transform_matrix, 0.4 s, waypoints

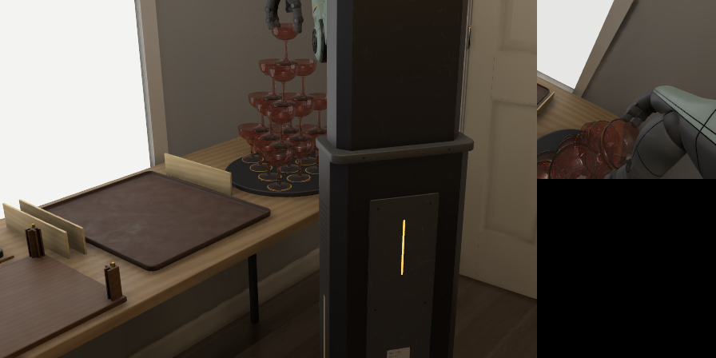R 700 0 1228, 0 0 -100, 91 41 0, 90, tips 19 2 149, 31 110 150, 8 111 150, -13 49 79. Camera -1223 453 1509, 92 -19 -35, -21 -98 -3
matrix: -0.412 0.911 -0.001 0.700 0.911 0.412 -0.003 0.000 -0.002 -0.002 -1.000 1.228; gripper: 0.090; thumb: 0.019 0.002 0.149; index: 0.031 0.110 0.150; middle: 0.008 0.111 0.150; ring: -0.013 0.049 0.079

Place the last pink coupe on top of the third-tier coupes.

matrix: -0.404 0.915 0.008 0.699 0.915 0.404 -0.001 0.009 -0.004 0.007 -1.000 1.274; gripper: 0.095; thumb: 0.019 -0.002 0.149; index: 0.031 0.114 0.150; middle: 0.008 0.115 0.150; ring: -0.013 0.048 0.080
